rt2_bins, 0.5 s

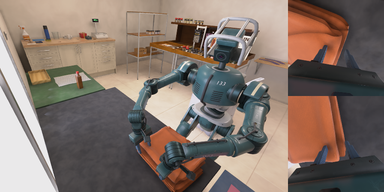R 569 -46 869, -16 18 -97, 99 0 -16, 56. L 576 121 870, -17 -17 -97, 98 -1 -17, 56. Base. Camera 915 325 1487, -56 -65 -51, -77 63 5

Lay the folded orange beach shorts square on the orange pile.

0 129 128 128 127 126 128 125 129 128 128 128 124 128 126 128 128 128
